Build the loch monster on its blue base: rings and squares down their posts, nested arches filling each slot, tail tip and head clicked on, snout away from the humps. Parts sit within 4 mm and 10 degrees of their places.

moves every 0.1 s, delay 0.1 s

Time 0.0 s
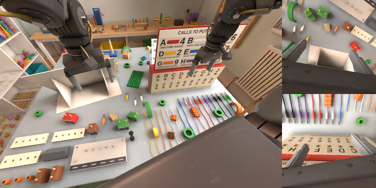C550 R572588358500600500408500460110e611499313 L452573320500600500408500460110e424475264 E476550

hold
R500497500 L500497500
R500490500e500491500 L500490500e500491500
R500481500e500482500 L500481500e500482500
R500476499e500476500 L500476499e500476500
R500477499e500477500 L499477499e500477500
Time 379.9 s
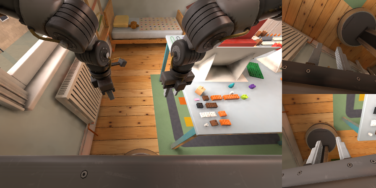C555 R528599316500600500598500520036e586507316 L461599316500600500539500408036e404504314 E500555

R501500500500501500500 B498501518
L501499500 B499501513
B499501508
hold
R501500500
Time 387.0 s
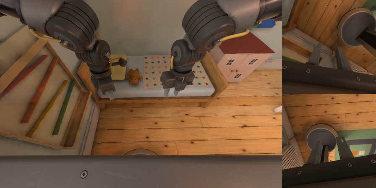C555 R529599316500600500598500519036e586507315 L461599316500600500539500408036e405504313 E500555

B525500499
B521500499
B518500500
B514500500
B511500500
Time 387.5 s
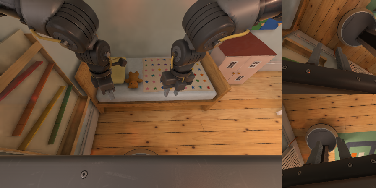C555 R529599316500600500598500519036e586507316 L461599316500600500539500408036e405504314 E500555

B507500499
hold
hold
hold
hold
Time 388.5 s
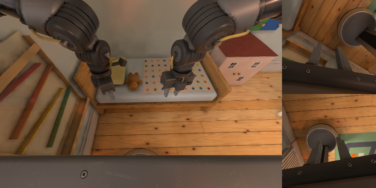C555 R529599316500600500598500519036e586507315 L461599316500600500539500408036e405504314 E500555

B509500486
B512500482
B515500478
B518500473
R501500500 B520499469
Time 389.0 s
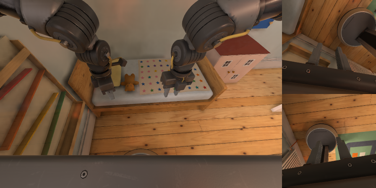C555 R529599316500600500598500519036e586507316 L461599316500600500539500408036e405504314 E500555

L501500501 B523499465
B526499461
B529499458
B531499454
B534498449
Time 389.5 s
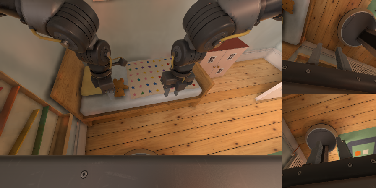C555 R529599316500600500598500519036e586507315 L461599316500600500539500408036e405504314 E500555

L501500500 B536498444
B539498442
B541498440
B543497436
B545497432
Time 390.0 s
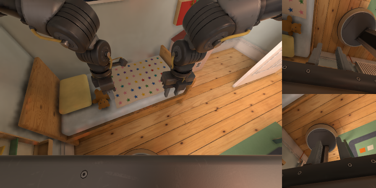C555 R529599316500600500598500519036e586507315 L461599316500600500539500408036e405504314 E500555

B547497431
B548497429
R501500500 B550496425
B551496422
B552496422
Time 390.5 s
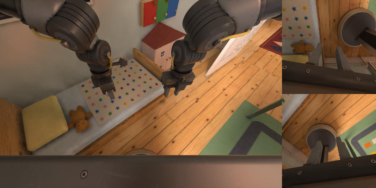C555 R529599316500600500598500519036e590507315 L461599316500600500539500408036e408504319 E500555

B554496420
B556495417
R501500500 B557495415
L502500501 B557495416
B558495414
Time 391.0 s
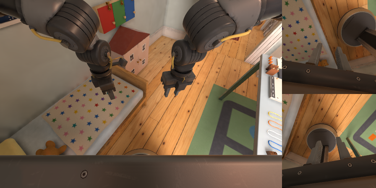C555 R529599316500600500598500519036e587507315 L462599316500600500539500408036e405504313 E500555

B558495413
B558495414
B560494412
B558494413
B558494414
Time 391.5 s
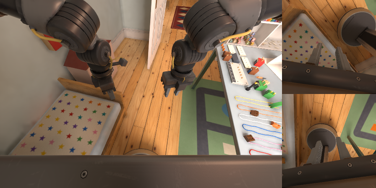C555 R529599316500600500598500519036e587507315 L462599316500600500539500408036e406504314 E500555

B559494414
B558495415
B558495415
B557495417
B556495418
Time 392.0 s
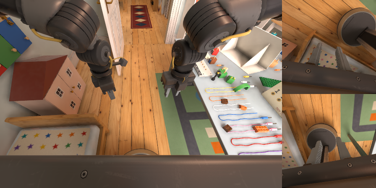C555 R529599316500600500598500519036e587507315 L462599316500600500539500408036e405504314 E500555

B555495420
B553495423
B552495425
B551496428
B550496430
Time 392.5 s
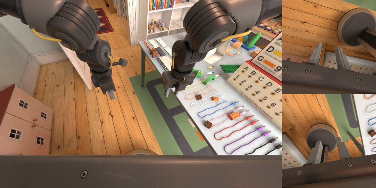C555 R529599316500600500598500519036e590507315 L462599316500600500539500408036e408504319 E500555

B548496432
B546496434
B544497440
R500500499 B542497443
B540498445
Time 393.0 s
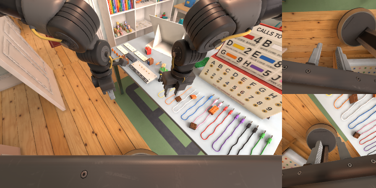C555 R529599316500600500598500519036e589507315 L462599316500600500539500408036e407504318 E500555

B538498448
L500500499 B536498452
B533498455
R500499499 B531499459
B528499464
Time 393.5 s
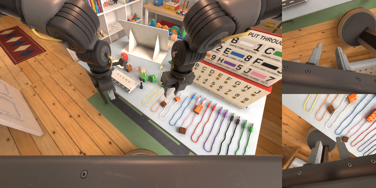C555 R529599316500600500598500519036e588507315 L461599316500600500539500408036e407504317 E500555

B525499466
B523499469
B520499473
B517500478
L499499499 B514500481
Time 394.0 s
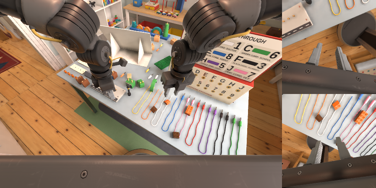C555 R529599316500600500598500519036e586507315 L461599316500600500539500408036e405504314 E500555

B512500483
R499500500 L498500499 B509500486
R499500500 B506500490
L500500499
hold
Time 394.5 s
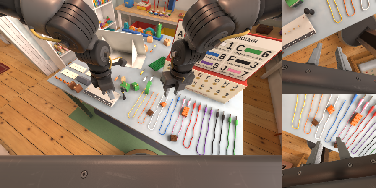C555 R529599316500600500598500519036e586507315 L461599316500600500539500408036e404504313 E500555

hold
hold
hold
hold
hold
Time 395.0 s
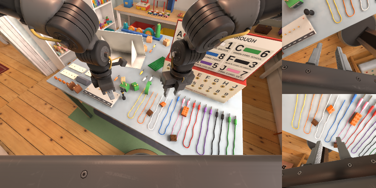C555 R529599316500600500598500519036e586507316 L461599316500600500539500408036e405504314 E500555

hold
R495507512500503500507
R490515526500507500500
R484522539500511500500
R481525545500513500500
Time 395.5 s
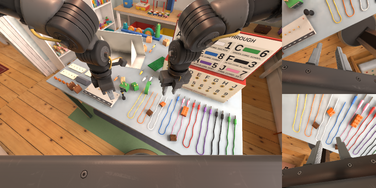C555 R527601321500600500599500515036e584510318 L461599316500600500539500408036e405504314 E500555

R480528548500514500500
R480528548501514500500
R480528549501514500500e466523512
R479528549501514500500
R479527549501514500500
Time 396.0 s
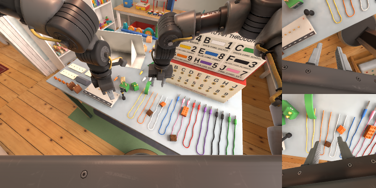C555 R517615345500600499600500491043e570522325 L461599316500600500539500408036e405504314 E500555

R480527547501513500500
R484522539501511500500
R487516529502508500500
R493508517502505500500
hold
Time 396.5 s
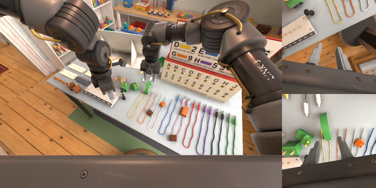C555 R508627365500600499596499471043e551535327 L461599316500600500539500408036e405504314 E500555

R500500501
hold
hold
R500514500
R500528500
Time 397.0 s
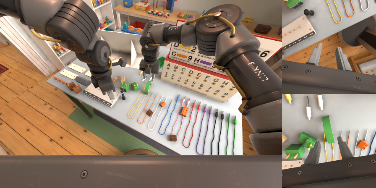C555 R508628367500600500595500469043e549536328 L461599316500600500539500408036e405504314 E500555

R500536499
R500532500
R500520500
hold
hold
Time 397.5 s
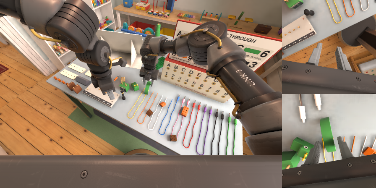C555 R508642367500600500595500469043e548546328 L461599316500600500539500408036e405504314 E500555

hold
hold
R500500500500500500460 L500500500500500500521
R500500500500500500460
R500500500500499500460
R500500499500499500463
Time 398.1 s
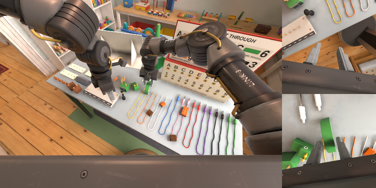C555 R508642367500600500595500469030e548546328 L461599316500600500539500408049e405504314 E500555

hold
hold
R500490500
R500473500
R501455499
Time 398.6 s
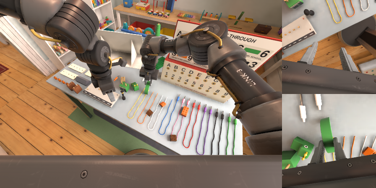C555 R507640367500600500595500470023e548545328 L461599316500600500539500408057e405504314 E500555

R504443497
R510443489499492500500e519454494 L504504507500493500500
R518452478499477500500 L511512522500480500500
R529466468499463500500 L518521538500466500500
R537476460499454500500 L523527549500455500500
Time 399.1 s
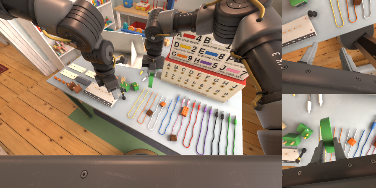C555 R513614361500600501599500490023e557525326 L464602322500600500554500416057e407506316 E500555

R540482455499451500500 L526530555500450500500
R541483452499450500500 L526531556501449500500
R541483451499450500500e547472478 L526531556501448500500e540534515
R540483452499450499500 L525531555501449500500
R540483453499450499500 L524533552501450500500
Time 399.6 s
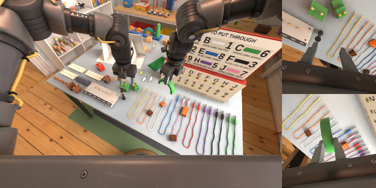C555 R532604338500600501573499568023e582509318 L476617349500600499599500488057e423522325 E500555

R540483453499450499500 L522537547501453500500
R536485458499455500500 L517539536501464500500
R530488464499463500500e533488475 L510539522501481500500
R520492476499475500500 L504530510
R509496488499488499500 L501515503502500500500
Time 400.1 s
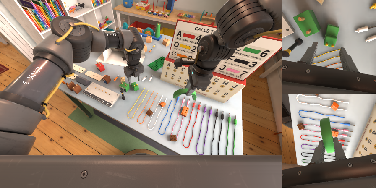C555 R550597318499600501506499600023e602501304 L484636367500600499589501545057e442542328 E500555

L499505501
hold
hold
L501513500
L501527500
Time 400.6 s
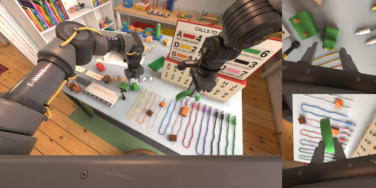C555 R551597316500600500500500600023e605500302 L485639367500600500589500545057e444545328 E500555

L500535500
L499531501
L500520501
hold
hold
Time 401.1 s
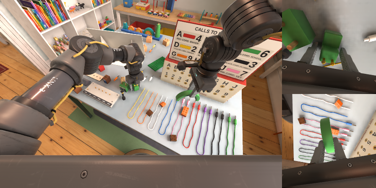C555 R551597316500600500500500600023e605500302 L485652368500600500589500545057e447555327 E500555

hold
hold
L500500500500500500460
L500500500500500500460
L500500499500500500460
L500500499500500500460
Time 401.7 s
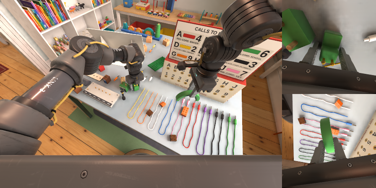C555 R551597316500600500500500600023e605500302 L485652368500600500589500545044e447556327 E500555

L500500500500500500462
hold
R493500500 L500490500
R481500500 L500472500
R466500500 L498453499
R456499499 L497441495
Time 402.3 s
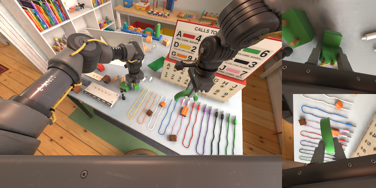C555 R548597316500600500500500600023e601499304 L485647368500600500589500545038e445552327 E500555

R455499499e458495515 L493439485499505500500e477452500
R463500499e465496510 L486447469499513500500e466453498
R477500499e478498506 L480457456499519501500
R489499499 L476464447499521500500
R497499500 L475468444499522500500e457461488
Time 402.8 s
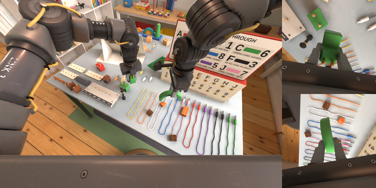C555 R530597316501600500500500600023e584497311 L480620357500600501595500531038e431530327 E500555

R500500500 L474471443499523500500e462461485
L474471442499523501500e465464483
L474471442499522500500e466471482
L475473447499520500500e470475482
L480478457498517500500e478480485
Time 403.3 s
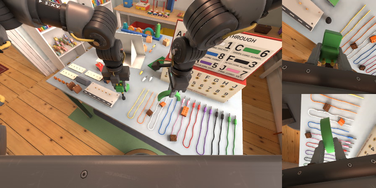C555 R529597316500600500500500600023e583497311 L467605329500600502600500493038e411512319 E500555

L487486471498512501500
L494494487
hold
hold
hold
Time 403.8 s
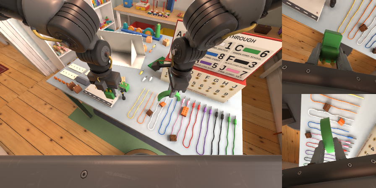C555 R529597316500600500500500600023e583498311 L461599316500600500597500476038e404506315 E500555

L500500499
B499500502
B496500506
B493500511
B490500516
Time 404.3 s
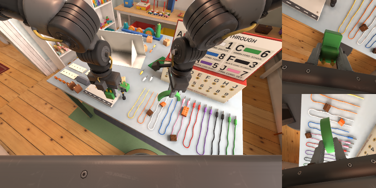C555 R529597316500600500500500600023e583498311 L461599316500600500597500476038e404506314 E500555

B487500520
B483500524
B481500528
B478499533
R499499499500499500500 L499499499 B476499538
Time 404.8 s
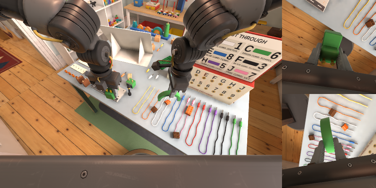C555 R529597316500600500500500600023e582498311 L461599316500600500597500476038e403506313 E500555

B472499541
B470499543
B467499549
B465498553
R500500500 B462498557
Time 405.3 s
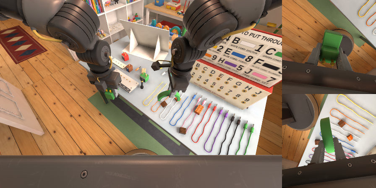C555 R529597316500600500499500600023e581498311 L461599316500600500597500476038e402506311 E500555

L499500499 B460498559
B458498562
B456497565
B453497569
B452497570
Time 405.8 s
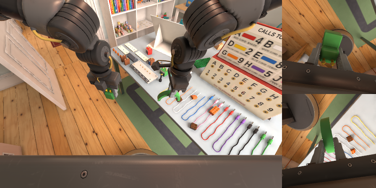C555 R529597316500600500499500600023e580498311 L461599316500600500597500476038e402507310 E500555

R499499499 B451496572
B449496577
L500499499 B448496576
B446496579
B444495582
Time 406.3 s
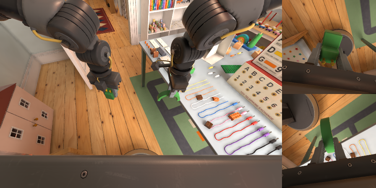C555 R528597316500600500499500600023e583498311 L461599316500600500597500476038e404507315 E500555

B443495583
B442495584
B442495585
B442495586
B440495587
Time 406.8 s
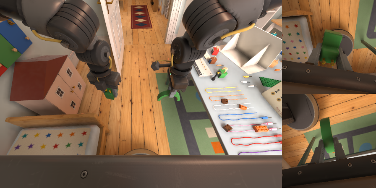C555 R528597317500600500499500600023e580498311 L461599316500600500597500476038e401507309 E500555

B441495587
B440494589
B441494588
B440494587
B441495584
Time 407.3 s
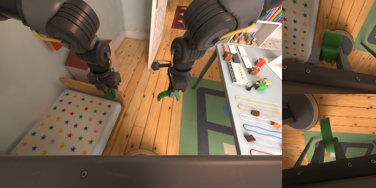C555 R528597316500600500499500600023e580498311 L461599316500600500597500476038e401507308 E500555

B441495585
B442495585
B443495585
B443495584
B444495582
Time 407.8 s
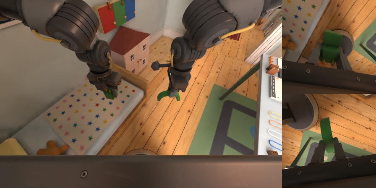C555 R528597316500600500499500600023e583498311 L461599316500600500597500476038e404506315 E500555

B446495578
B447495576
B449495573
B450496571
B451496567
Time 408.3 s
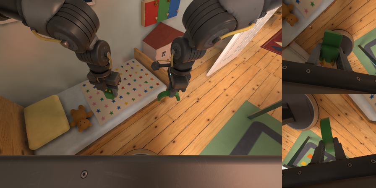C555 R528597317500600500499500600023e580498311 L461599316500600500597500476038e401507309 E500555

B453496565
B455497563
B458497558
B459497555
B461498553
